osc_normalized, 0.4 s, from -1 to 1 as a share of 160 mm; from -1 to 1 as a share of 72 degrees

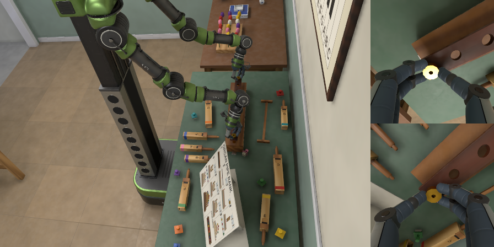R 530 -183 127, 1 0 -100, 59 81 0, 14, tips 0 -16 144, 12 15 145, -12 15 145. L 529 273 126, 0 0 -100, -56 -83 0, 14, tips 0 16 144, 12 -16 145, -12 -15 145. Base. Camera 634 -1221 1481, -21 62 -76, 98 16 -14

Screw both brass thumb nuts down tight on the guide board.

[0.000, 0.007, -0.003, 0.001, 0.003, -0.651, 1.00, 0.000, 0.000, 0.000, 0.000, 0.000, 0.000, 0.000, 0.000, 0.000, -0.002, 0.007, 0.000, -0.001, 0.000, -0.649, 1.00, 0.000, 0.000, 0.000, 0.000, 0.000, 0.000, 0.000, 0.000, 0.000, 0.000, 0.000, 0.000]
